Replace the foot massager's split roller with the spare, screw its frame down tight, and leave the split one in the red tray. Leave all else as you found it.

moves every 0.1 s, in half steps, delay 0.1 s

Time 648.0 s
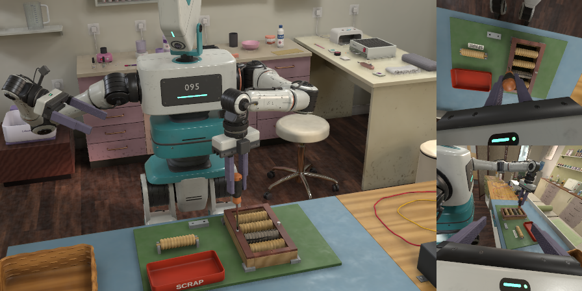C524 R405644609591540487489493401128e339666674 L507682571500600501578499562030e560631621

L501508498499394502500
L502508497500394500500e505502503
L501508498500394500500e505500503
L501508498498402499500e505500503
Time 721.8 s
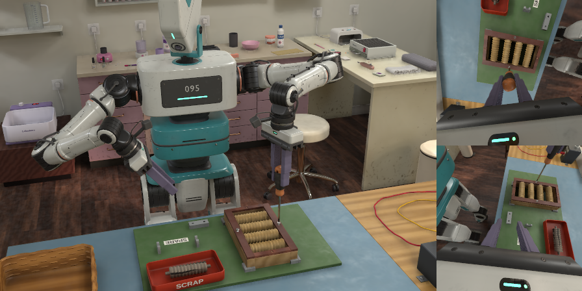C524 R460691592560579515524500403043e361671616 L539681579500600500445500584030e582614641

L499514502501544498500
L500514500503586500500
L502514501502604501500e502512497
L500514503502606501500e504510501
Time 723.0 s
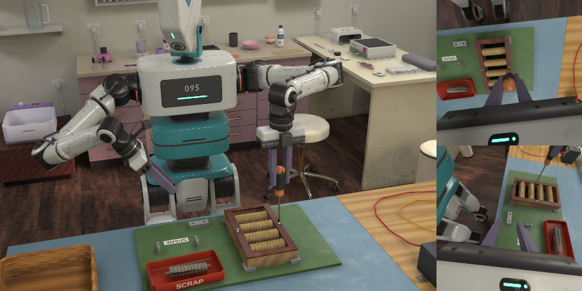C524 R460691593560579515524500403043e361671616 L539681579500600499598500520030e583619640

L502514501502608501500e504514501
L502514501502606501500e504514501
L502514501500606500500e503512500
L502514501500608500500e503512500
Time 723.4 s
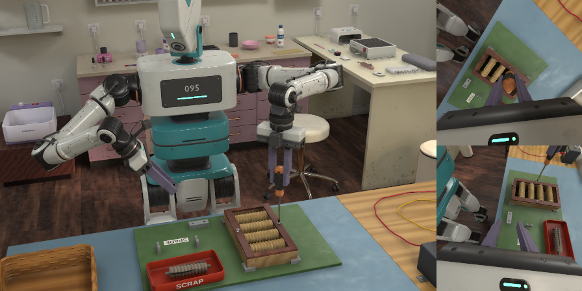C524 R460691593560579515524500403043e361671616 L539682579500600500582500442030e583621640

L503514500502608501500e504514501
L503514500502608501500e503512500
L502514501500606500500e503512500
L502514501500606500500e503514500
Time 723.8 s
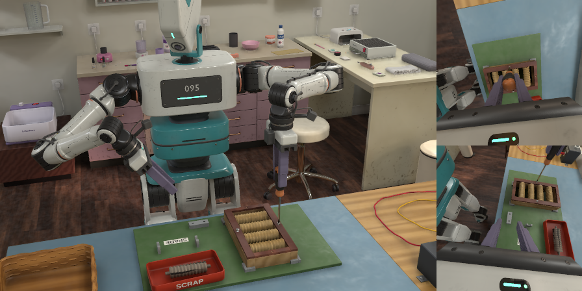C524 R460691593560579515524500403043e361671616 L539682579500600500514500401030e583622640

L502514501500608500500e503512500
L501514498502608501500e503514500
L501514498502608501500e501512498
L500514500500608500500e501510498
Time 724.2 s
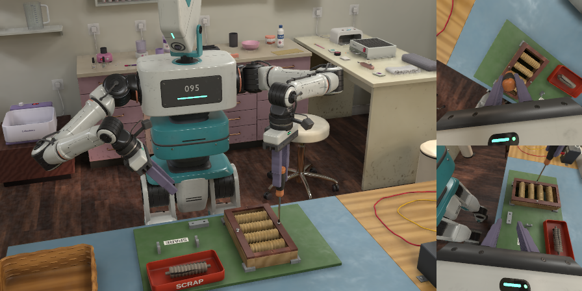C524 R460691593560579515524500403043e361671616 L539682579500600500437500422030e583624639

L500514500500606500500e501512498
L500514500502606501500e501514498
L500514500502608501500e501512498
L502514501502600501500e503506502
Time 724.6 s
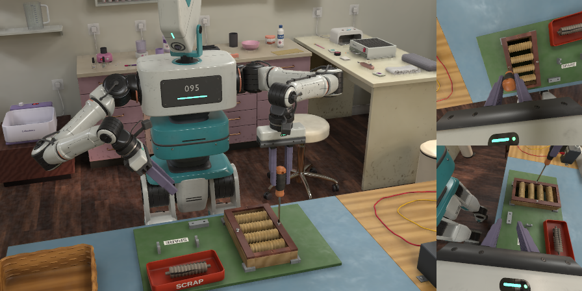C524 R460691593560579515524500403043e361671616 L539682579501600500400501492030e583625639

L502514501502562501500e503506502
L502514501502522501500
hold
hold
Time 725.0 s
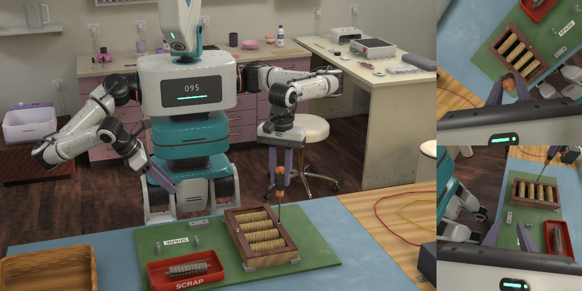C524 R460691593560579515524500403043e361671616 L539682579500600499408500539030e583626639

L502502501502494501500
L502492501502482501500
L500490503500446500500
L499492502500410500500
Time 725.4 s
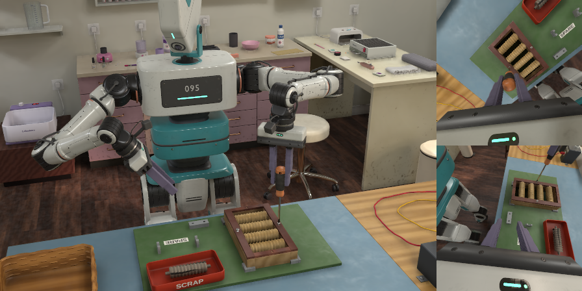C524 R460691592560579515524500403043e361671616 L539681579500600500405500533030e583626639

L500498500500394500500e499488502
L500500500500392500500
L500500500500392500500
L499500502500392500500
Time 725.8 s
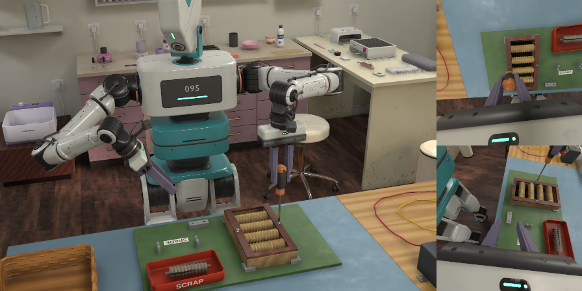C524 R460691592560579515524500403043e361671616 L539680579500600500409500459030e583624639

L499500502500392500500e500492503
L500500500500392500500
L500500500500392500500
L500500500502392501500e499490502
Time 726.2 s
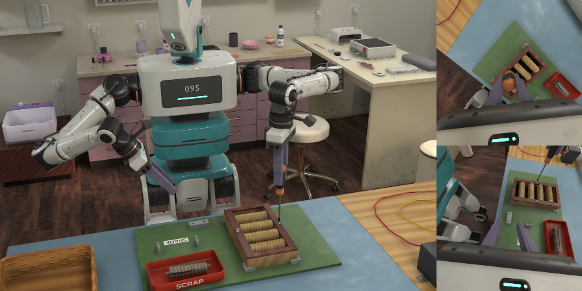C524 R460691593560579515524500403043e361671616 L539680579500600500469500405030e583623640

L499500502500392500500
L497500500500392500500
L498500499500392500500e499492502
L501500498500392500500
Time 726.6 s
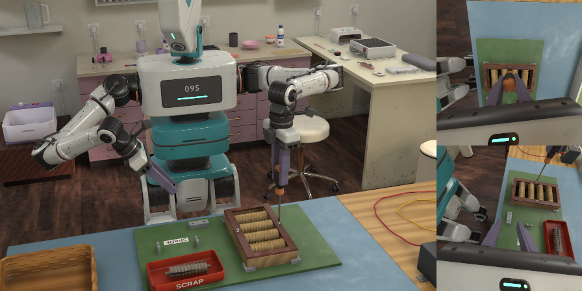C524 R460691593560579515524500403043e361671616 L539680579500600500549500413030e583621640

L500498500500392500500
L500500500500392500500e499490502
L500500500500392500500
L498500499500392500500
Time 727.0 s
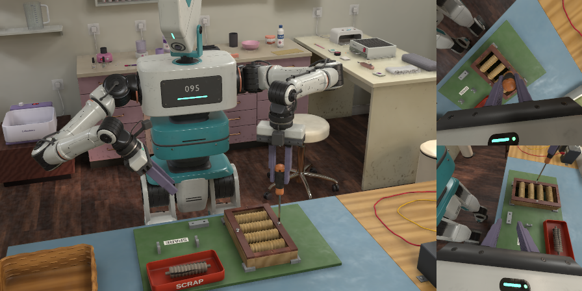C524 R460691593560579515524500403043e361671616 L539680579500600500598500478030e582619640

L498500499499392502500e499486504
L500500500499392502500
L502500501500392500500
L500502500502398501500
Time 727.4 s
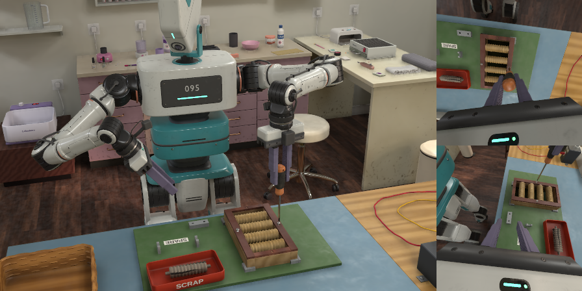C524 R460691593560579515524500403043e361671616 L539680579500600500582500557030e582617640

L500510497500424500500
L500516500500462500500
L499512502500524500500e502502501
L500510503500578500500e503504502
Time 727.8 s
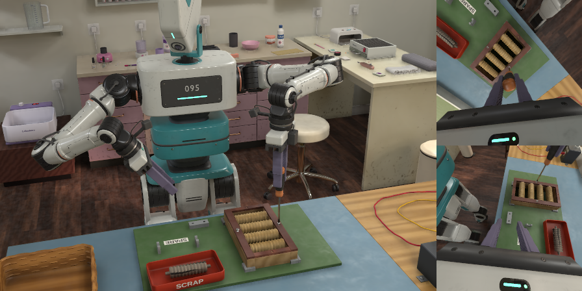C524 R460691593560579515524500403043e361671616 L539682579500600500540500592030e582617640

L502510501502602501500e501508498
L502510501503606500500
L500510503501606498500
L500510503500608500500
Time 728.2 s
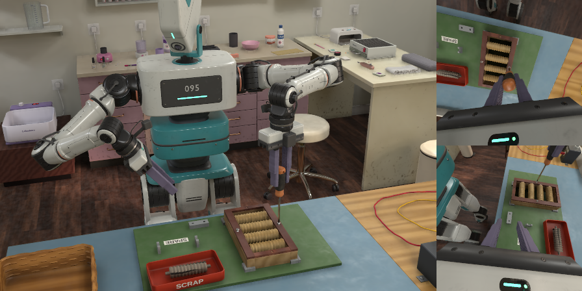C524 R460691593560579515524500403043e361671616 L539682579500600500588500548030e582618640

L502510501502608501500e503512500
L502510501502606501500e501508498
L502510501501606498500e501510498
L502510501500606500500e503510500
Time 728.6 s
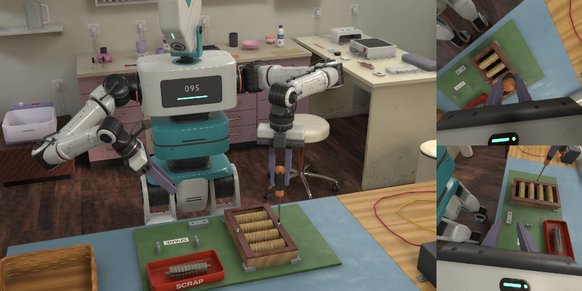C524 R460691593560579515524500403043e361671616 L539682579500600500595500470030e583620640

L502510501502606501500
L502510501500606500500
L500510500500606500500
L500510500502608501500e501510498
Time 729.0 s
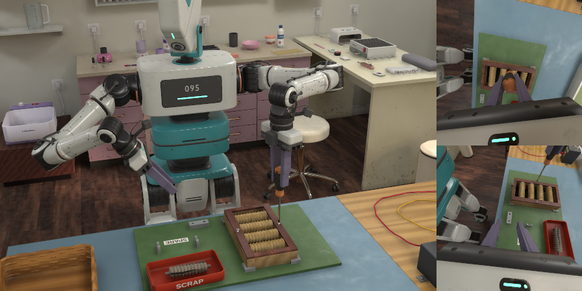C524 R460691593560579515524500403043e361671616 L539682579500600499545499411030e583622640

L500510500502608501500e500508497
L502510501500606500500e501508498
L502510501500606500500e501510498
L502510501502606501500e501510498
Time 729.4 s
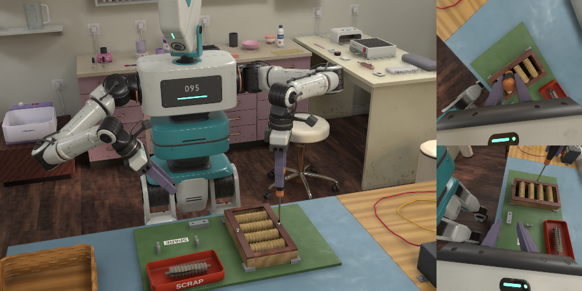C524 R460691593560579515524500403043e361671616 L539682579500600499467500406030e583623640

L500510500502606501500e501512498
L500510500500608500500e500508497
L500510500500608500500
L500510500502606501500
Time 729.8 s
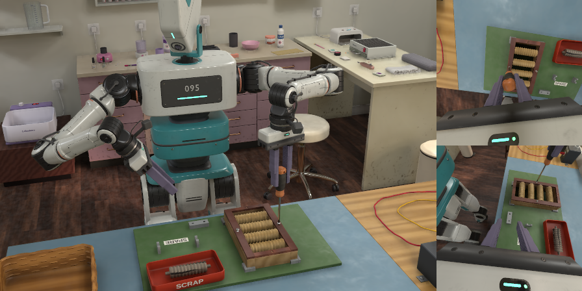C524 R460691593560579515524500403043e361671616 L539682579500600499414500449030e583624639

L500510500502606501500
L500510500502600501500e498506496
L500510500502562501500
L502510501502522501500
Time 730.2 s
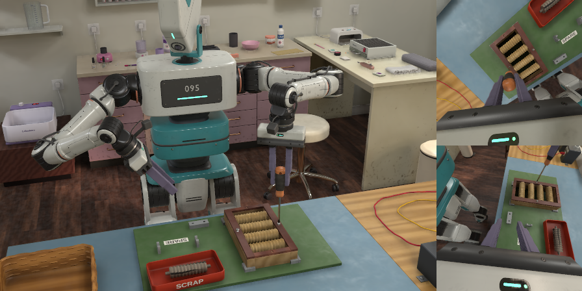C524 R460691593560579515524500403043e361671616 L539682579500600499406500534030e583626639

hold
hold
L499500502501496498500
L499492502501482498500
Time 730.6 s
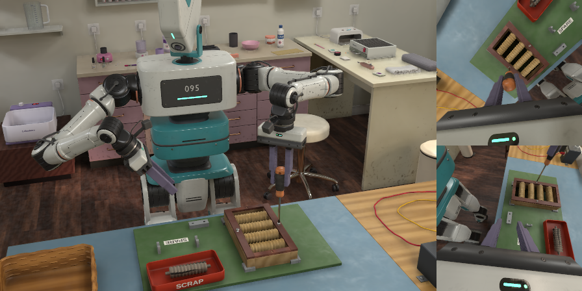C524 R460691593560579515524500403043e361671616 L539682579500600500409500542030e583626639

L502490501502446501500
L502492501500410500500
L500498500500396500500e500490503
L498500499500394500500
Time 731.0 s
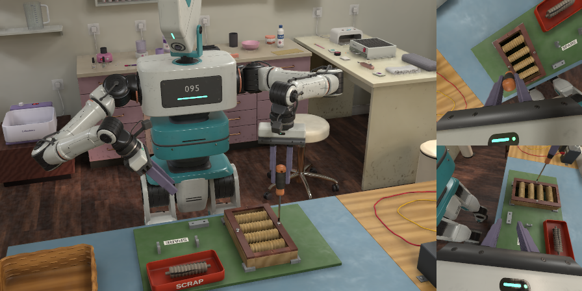C524 R460691593560579515524500403043e361671616 L539680579500600500400500503030e583625639

L500500500500392500500
L500500503500392500500e500490503
L500500503500392500500
L500500500500392500500
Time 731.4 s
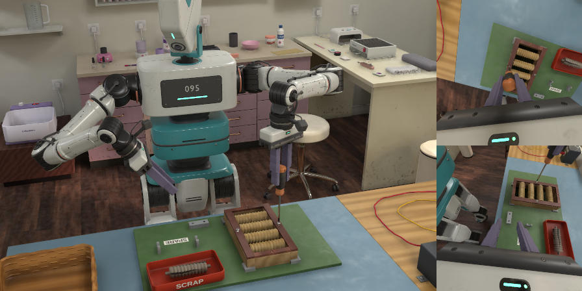C524 R460691592560579515524500403043e361671616 L539681579500600500430500429030e583623639

L498500499500392500500e499490502
L498500499500392500500
L499500502500392500500
L499500502500392500500
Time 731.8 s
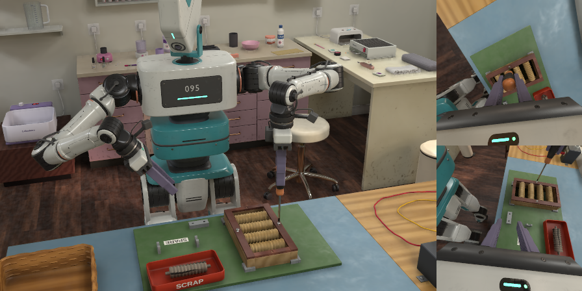C524 R460691593560579515524500403043e361671616 L539680579500600500506500400030e583621640

L500498500500392500500e497488500
L498498499500392500500
L498500499500390500500
L501502498502390501500e497490500
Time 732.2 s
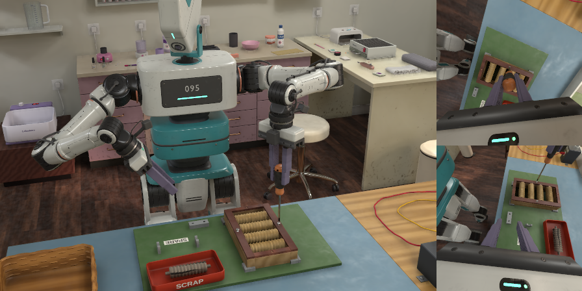C524 R460691593560579515524500403043e361671616 L539680579500600500571500429030e583620640

L501500498502392501500
L500498500500392500500
L500500500498392499500e501488506
L500500500500392500500
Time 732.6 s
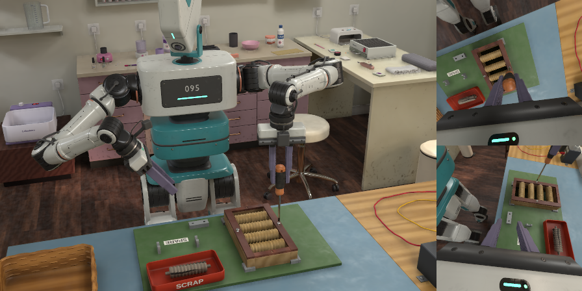C524 R460691593560579515524500403043e361671616 L539680579500600500599500516030e582618640

L500500500500392500500
L500502500500398500500e497492500
L498510499499426502500
L500516500499464502500
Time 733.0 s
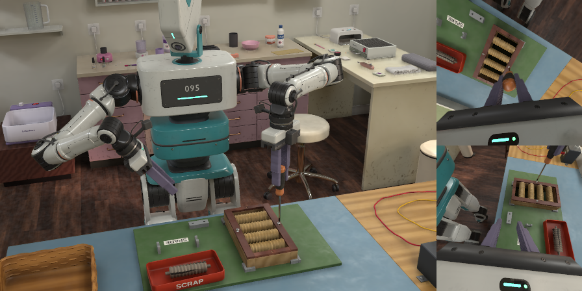C524 R460691592560579515524500403043e361671616 L539681579500600500557499582030e582616640

L502512501500524500500
L500510500500576500500e500506497
L500510500501600498500
L500510500501606498500
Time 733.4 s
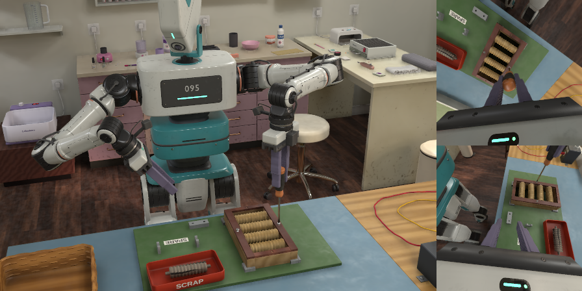C524 R460691593560579515524500403043e361671616 L539682579500600499566500575030e582616641

L502510501502606501500
L502510501502604501500e504510501
L502510501500604500500e503506500
L502510501500606500500e503510500
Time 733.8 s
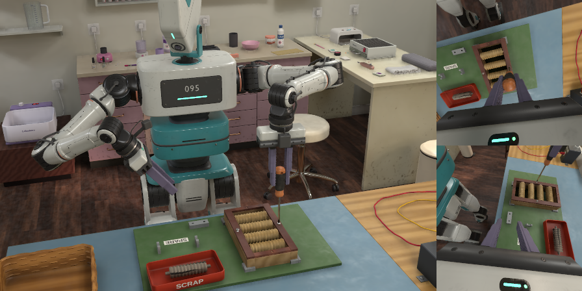C524 R460691593560579515524500403043e361671616 L539682579500600500600500506030e582619640

L502510501502606501500e503512500
L502510501502606501500
L502510501500606500500
L502510501500606500500
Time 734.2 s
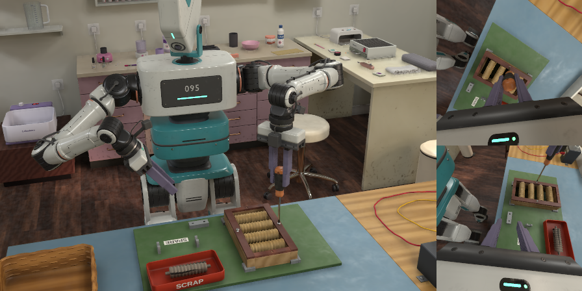C524 R460691593560579515524500403043e361671616 L539682579500600500574500433030e583620640

L502510501500606500500e501508498
L502510501502604501500e500506497
L502510501502604501500e501510498
L502510501500606500500e501510498
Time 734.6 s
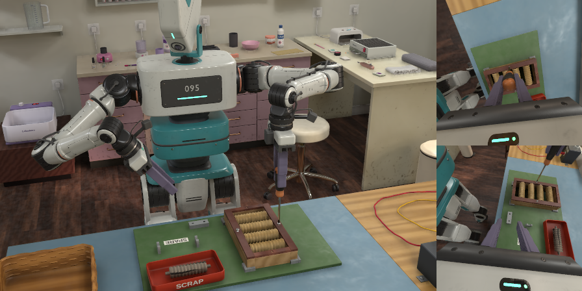C524 R460691593560579515524500403043e361671616 L539682579500600500505500400030e583622640

L500510500500606500500e501510498
L500510500502606501500e501510498
L500510500502606501500
L500510500502606501500
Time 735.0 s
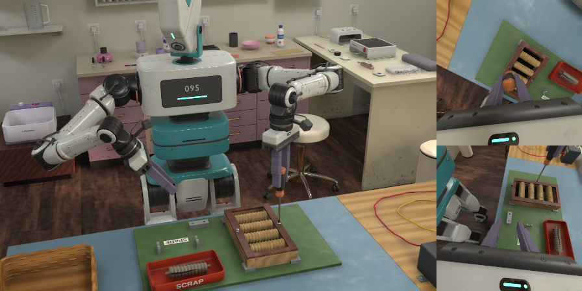C524 R460691593560579515524500403043e361671616 L539682579500600499432500427030e583623640

L500510500502606501500
L500510500500606500500e500508497
L500510500500606500500e502502501
L502510501502598501500
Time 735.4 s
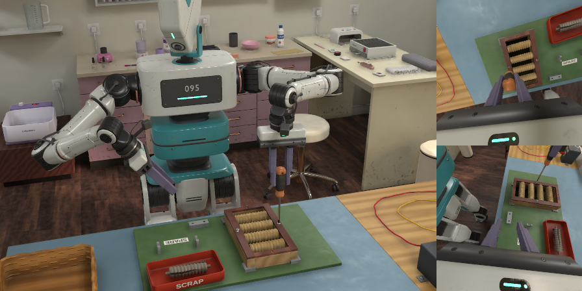C524 R460691593560579515524500403043e361671616 L539682579500600499400500497030e583625639

L502510501502560501500
L502510501502522501500
hold
hold
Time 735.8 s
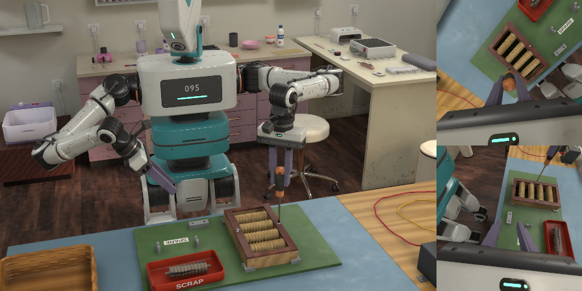C524 R460691593560579515524500403043e361671616 L539682579500600499409500542030e583625639

L500500500503494500500
L500492500503482500500
L500490503500446500500
L500494503500410500500
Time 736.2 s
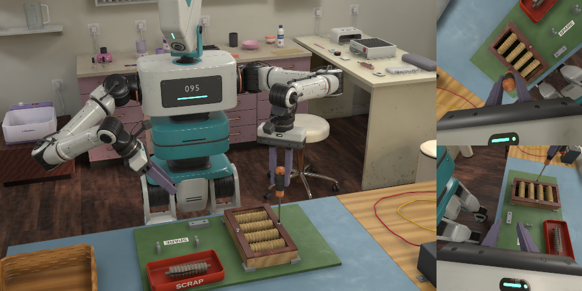C524 R460691592560579515524500403043e361671616 L539681579500600500407500536030e583625639

L502498501500396500500e500490503
L500500500500394500500
L500498500500392500500
L500500500500392500500e499490502
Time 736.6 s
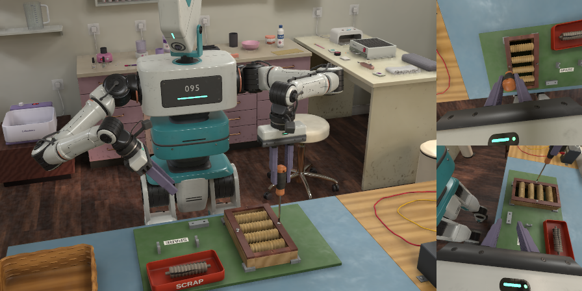C524 R460691592560579515524500403043e361671616 L539681579500600500407500463030e583624639

L500500500500392500500
L497500500500392500500
L499500502500392500500e500492503
L500500500500392500500
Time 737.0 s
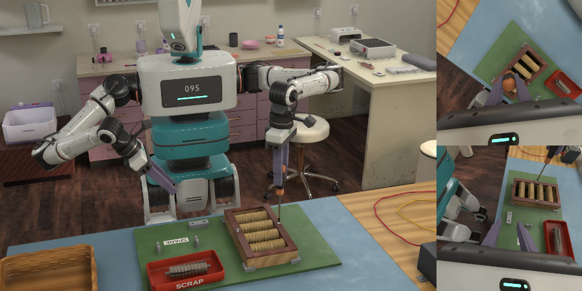C524 R460691593560579515524500403043e361671616 L539681579500600500465500406030e583622640

L500500500500392500500
L498500499502392501500e497490500
L498500499500392500500
L500500500500392500500
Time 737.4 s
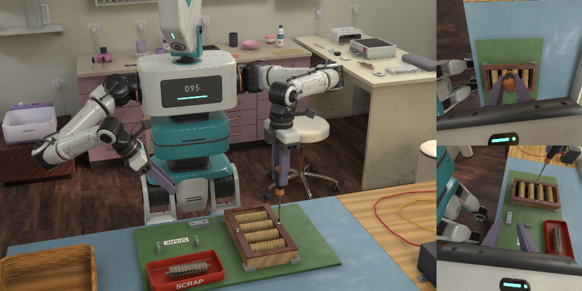C524 R460691593560579515524500403043e361671616 L539681579500600500546500411030e583620640

L499500502500392500500e499490502
L500500500500390500500
L498498499500392500500
L500500500502392501500e498488503
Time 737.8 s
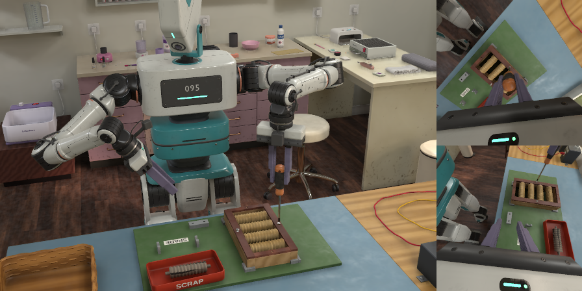C524 R460691593560579515524500403043e361671616 L539681579500600500597500474030e582618640

L500500500500392500500
L500498500500392500500
L500500500499392502500e499490502
L501502498499398502500
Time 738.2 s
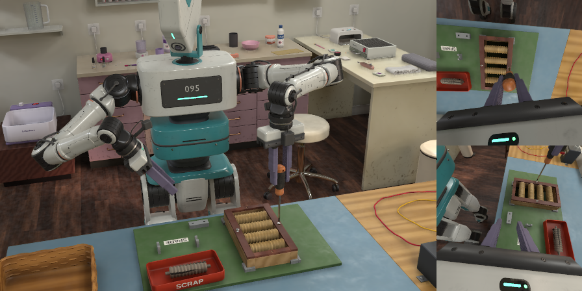C524 R460691593560579515524500403043e361671616 L539681579500600500584500554030e582616640

L500510500500424500500
L500516500500462500500
L500514500500524500500
L502510501500578500500e503508500
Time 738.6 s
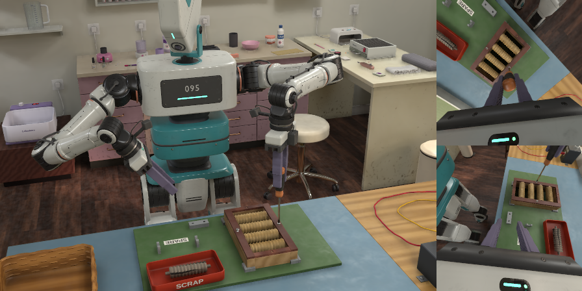C524 R460691593560579515524500403043e361671616 L539682579500600500542500591030e582615641

L502510501500600500500e501506498
L500510500503604500500
L500510500501606498500
L502510501500606500500
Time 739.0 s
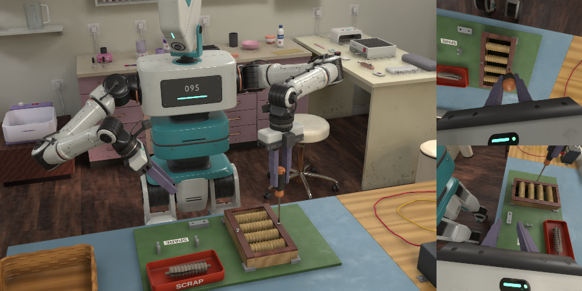C524 R460691593560579515524500403043e361671616 L539682579500600500589500545030e582617640

L502510501502606501500e503510500
L502510501502606501500e503510500
L502510501500606500500e504512501
L502510501500606500500e503510500
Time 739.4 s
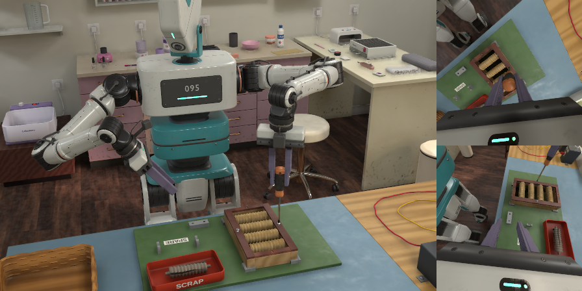C524 R460691593560579515524500403043e361671616 L539682579500600500594500467030e583619640

L502510501502606501500
L502510501502606501500
L502510501500604500500
L502510501500604500500e501508498
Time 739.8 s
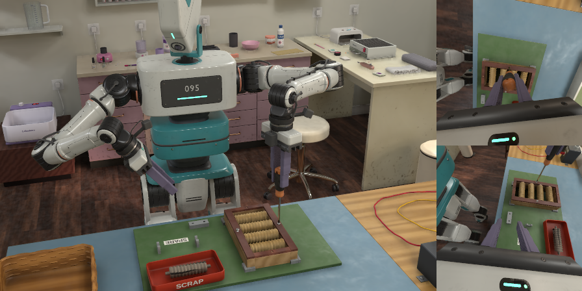C524 R460691593560579515524500403043e361671616 L539682579500600500543500410030e583621640

L500510500502606501500e500506497
L500510500503606500500e500508497
L500510500500606500500e501510498
L502510501502606501500e503514500
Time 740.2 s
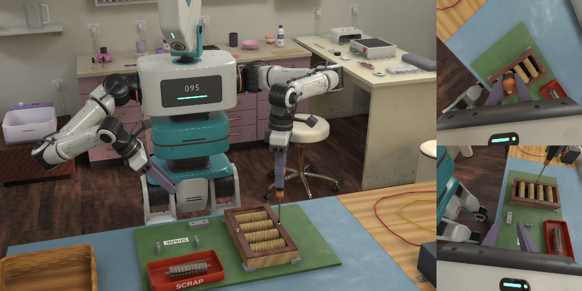C524 R460691593560579515524500403043e361671616 L539682579500600500466500406030e583622640

L502510501502606501500e501512498
L502510501502606501500e501510498
L500510500502606501500e501510498
L500510500500606500500e500508497
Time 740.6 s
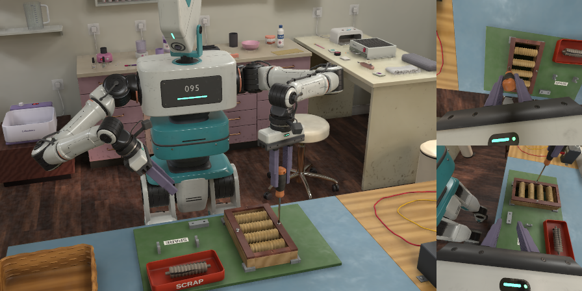C524 R460691593560579515524500403043e361671616 L539682579500600499409500459030e583624640

L500510500500606500500
L500510500502598501500
L502510501502562501500
hold
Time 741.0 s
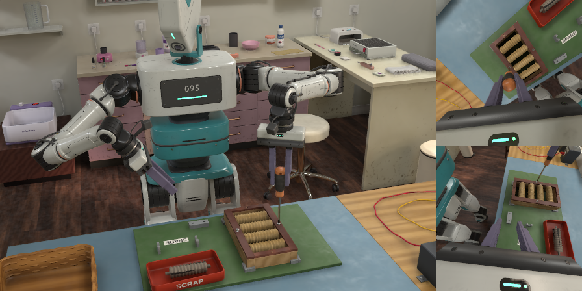C524 R460691593560579515524500403043e361671616 L539682579500600499403500526030e583625639

hold
hold
L500500500503496500500
L500492500503482500500
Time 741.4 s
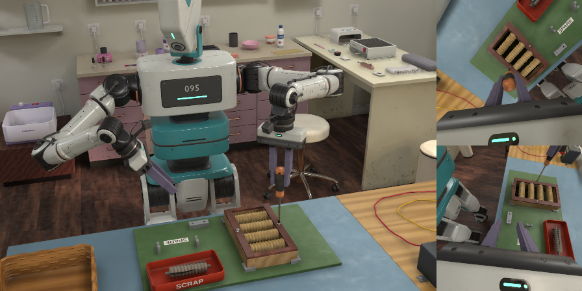C524 R460691593560579515524500403043e361671616 L539682579500600499409500542030e583626639

L502490501500446500500e499486502
L500492503500410500500
L499498502500396500500
L500500500500392500500
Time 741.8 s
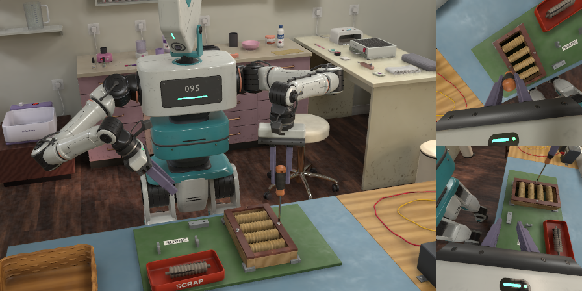C524 R460691593560579515524500403043e361671616 L539681579500600500400500503030e583624639

L500500500500392500500e500490503
L500500500500392500500
L500500500500392500500
L500500500500392500500e499490502
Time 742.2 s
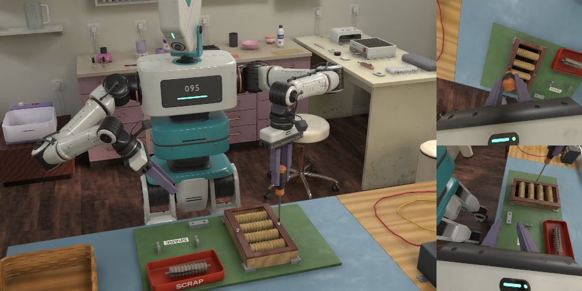C524 R460691593560579515524500403043e361671616 L539681579500600500430500429030e583622640

L500500500500392500500
L499500502500392500500
L499500502500392500500e499490502
L500500500500392500500
